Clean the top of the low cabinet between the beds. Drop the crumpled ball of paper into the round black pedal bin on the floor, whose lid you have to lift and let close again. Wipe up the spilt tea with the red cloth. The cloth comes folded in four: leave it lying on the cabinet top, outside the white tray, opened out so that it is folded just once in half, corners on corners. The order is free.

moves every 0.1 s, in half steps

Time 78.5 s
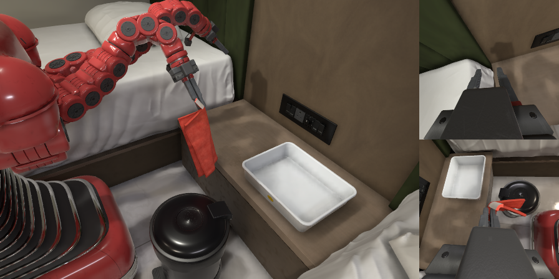C539 R494618434545579459418519446003e424586443 L517607535557568545543523412036e437583489

hold
hold
hold
hold
hold
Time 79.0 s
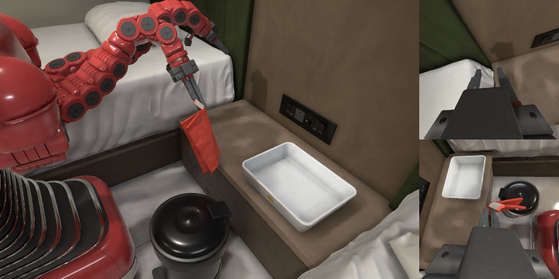C539 R494618434545579459418519446003e424586443 L517607535557568545543523412036e437583489

hold
R501522498503502510500
R503546500503504520500
R503566500501504523500
R503572502499504522500
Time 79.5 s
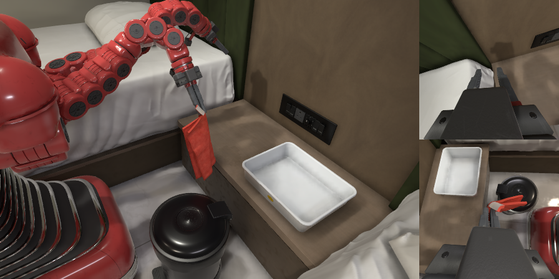C539 R495626434538583458416512447003e427585442 L518607535557568545543523412036e437583489

R504582505503502524500
R506590509511500530500
R510598514522500538500e579514475 Le500500503
R512604521535502544500e598514462 Le499500502
R519606526547504551500e621514444
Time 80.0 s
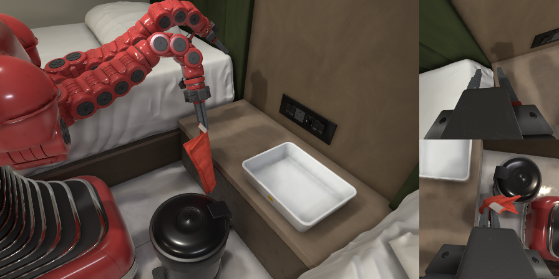C539 R496645437517593467414497449003e439588439 L518607535557568545543523412036e437583489

R519604528555504554500e633506428 Le502496501
R520600527545502540500e606526441
R520598524530502519500e568554460 Le500498503
R522598521516502502500e530566482
R523598516506502492500
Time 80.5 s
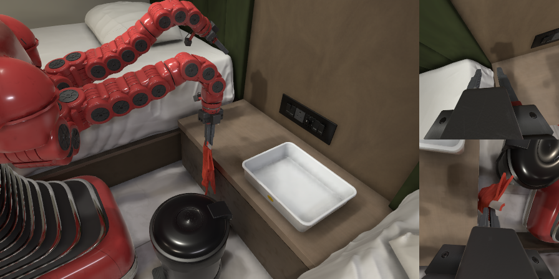C539 R500666442497599489414492449003e457594430 L517607535557568546543523412036e436582489

R522598513502500487500
R521592512502500484500
R516564509502500487500
R508536506
hold
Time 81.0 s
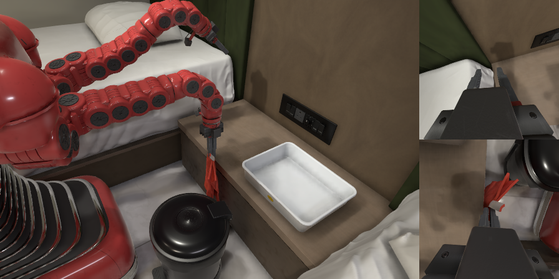C539 R504681444504599490414498449003e457603431 L518607535557568545543523412036e437582489

hold
R500498497
hold
hold
hold
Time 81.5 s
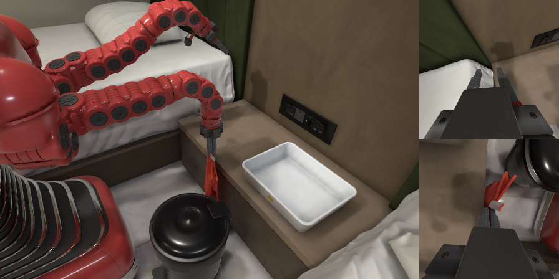C539 R504681444505599490414499449003e456604431 L517607535557568546543523412036e436582489

hold
hold
hold
hold
hold
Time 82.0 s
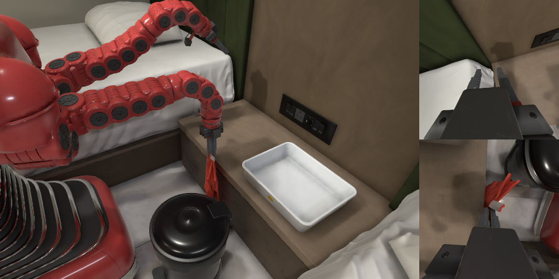C539 R504681444505599490414499449003e456604431 L517607535557568545543523412036e436582489

hold
hold
hold
hold
hold
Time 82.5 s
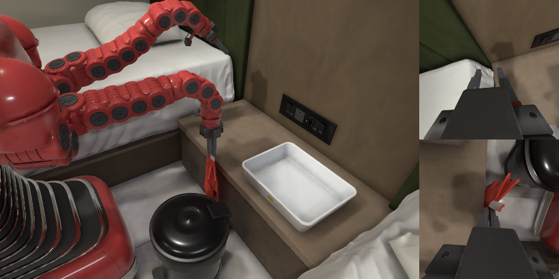C539 R504681444505599490414499449003e456604431 L517607535557568545543523412036e436582489

hold
hold
hold
hold
hold
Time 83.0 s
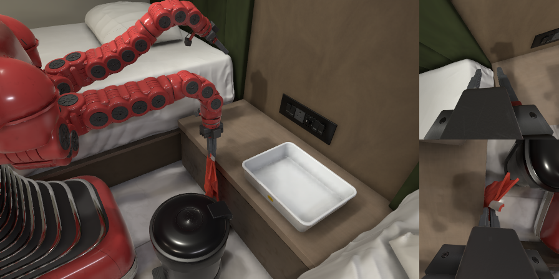C539 R504681444505599490414499449003e456604431 L517607535557568545543523412036e437582489

hold
hold
R511502508505500496500
R524508515509500494500
R535514520515498493500
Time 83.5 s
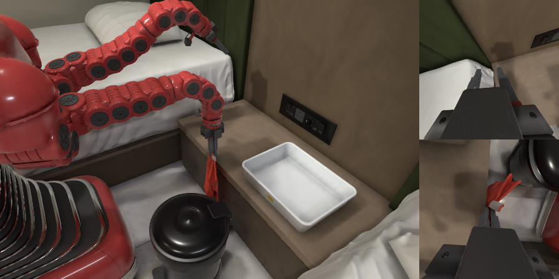C539 R506682445506600492414501449003e457604430 L517607535557568545543523412036e437582489

R540518523517498490500
R543516526518498488500
R543512526518498486500
R550506530517498483500
R556502535520498480500e507518493 Le503500500
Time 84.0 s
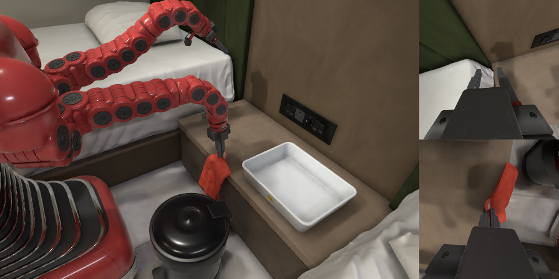C539 R514685451514599503415513449003e461604429 L517607535557568546543523412036e436582489

R564500538522498476500e504528491
R567500538523498475500e504528491 Le504500498
R567500538520498475500
R567498540519498477500
R567498540516498482500
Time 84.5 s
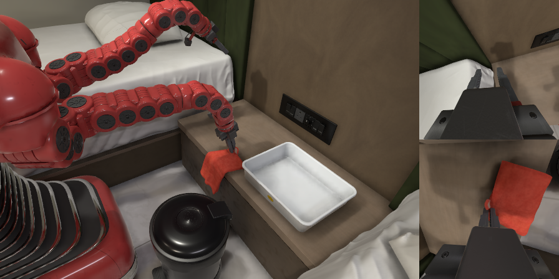C539 R527685458528595516419533451003e463608427 L517607535557568546543523412036e437583489

R569498542510500485500
R569500544510500485500
R572498547512500484500
R574494548513500482500
R574492548513500482500
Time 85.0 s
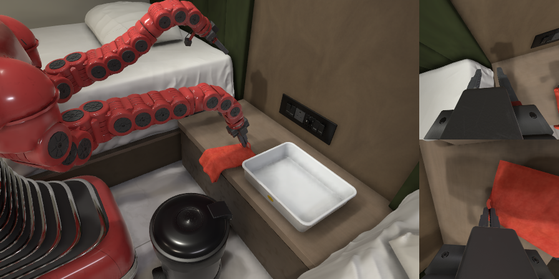C539 R542684468537590522423543453003e472611429 L517607535557568546543523412036e437583489

R566492542510500485500
R557494538509500487500
R553492536509498487500
R557494538515498479500e535512488
R564494541524496470500e525518486
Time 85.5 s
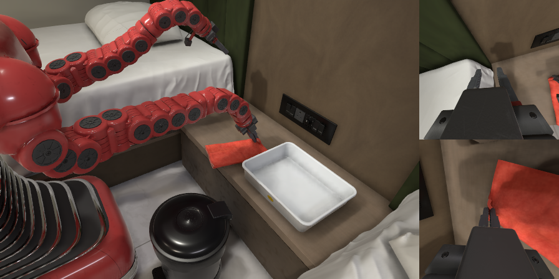C539 R553684476546584528428554456003e481615428 L517607535557568546543523412036e437583489

R568494546533496460500e505540486
R571496546537494455510e506560482
R556490535530496462506e504548483 L498498499
R535488520519498474514e503532490
R516488509e502516494 L498496499
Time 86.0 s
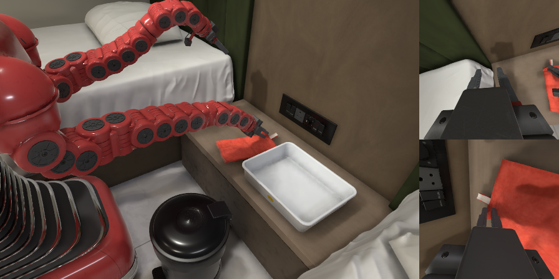C539 R564682483562565543444576466008e483621425 L517607535557568545543523412036e437583489

R507492505506500492518e498512499
R504488501e500506500
R501490498501500498509e500504500 L500498500
R500480500499500502500 L500498500
R497472498497500505506
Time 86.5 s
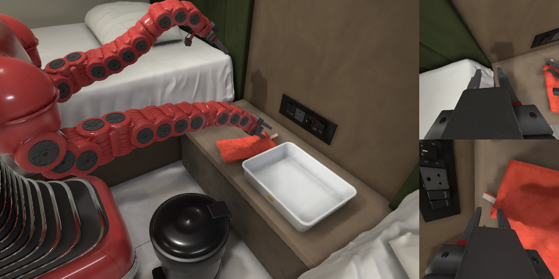C539 R566679484564563545446578468040e483621426 L518607535557568545543523412036e437583489

R492446494491502509500
R486420492488502513503
R479398488486504517500e498404516
R474390481483504517500
R468398480484504516500e485426514
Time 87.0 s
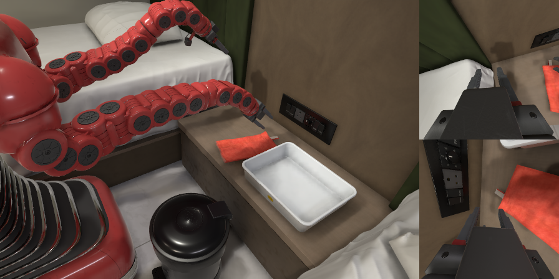C539 R563664482558572538439570463044e483606428 L518607535557568545543523412036e437582489

R466406478489502512500e476446510 L498498499
R466422476491502509500
R463416473495502507500e467494506
R458404473e466506500 Le500500503
R463418476
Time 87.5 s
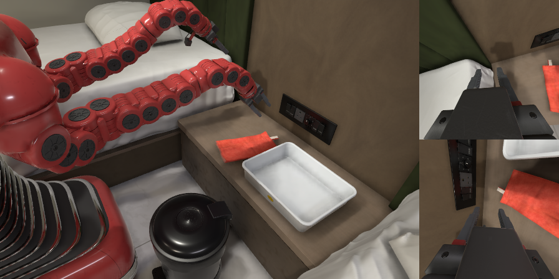C539 R556646478555576534435565461044e476600429 L518607535557568545542523412036e437583489

R474448484497500500500
R489476492
hold
hold
hold
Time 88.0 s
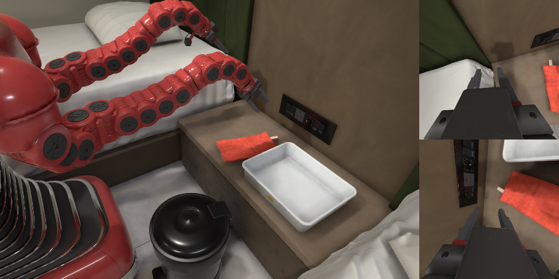C539 R554642476555577534435564460044e474600429 L517607535557568546543523412036e437583489

hold
hold
hold
hold
hold
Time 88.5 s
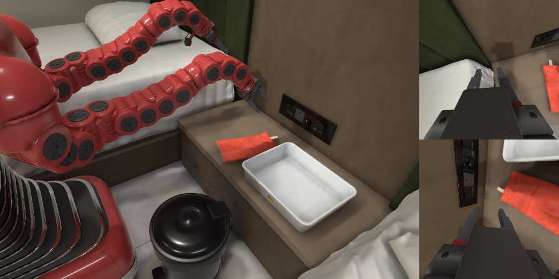C539 R554642476555577533435564460044e474600429 L517607535557568546543523412036e437583489

hold
hold
hold
hold
hold
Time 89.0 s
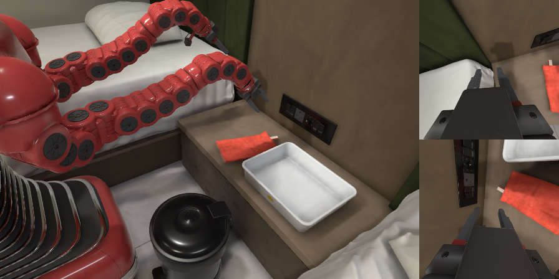C539 R554642476555577533435564460044e474600429 L517607535557568546543523412036e437583489

hold
hold
hold
hold
hold
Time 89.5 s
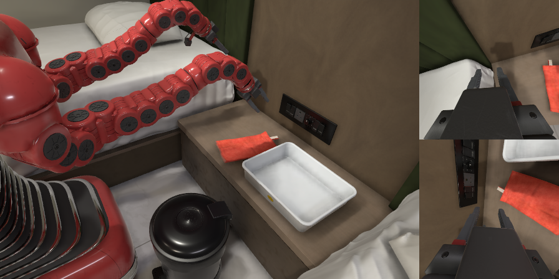C539 R554642476555577533435564460044e474600429 L517607535557568546543523412036e437583489

done
